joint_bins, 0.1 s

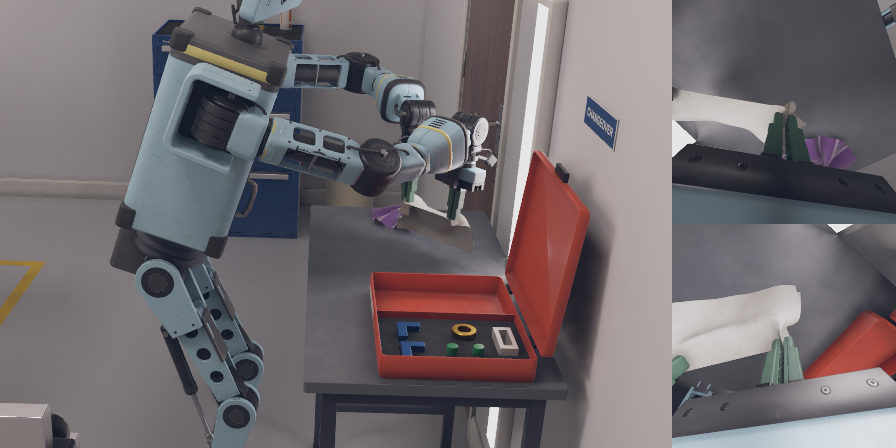R joints 88 -4 -59 52 -125 107 3, 565 -15 141, -9 -7 -99, 69 -72 -1, 3. L joints 104 29 -95 99 -90 80 -68, 466 97 142, -6 -8 -100, -68 73 -2, 6. Torso joints 470. Base. Camera 230 -2024 887, 3 93 -36, 100 -1 4

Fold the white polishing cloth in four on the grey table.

136 119 128 107 129 126 121 4 130 130 130 125 132 131 122 0 128 128 128 128
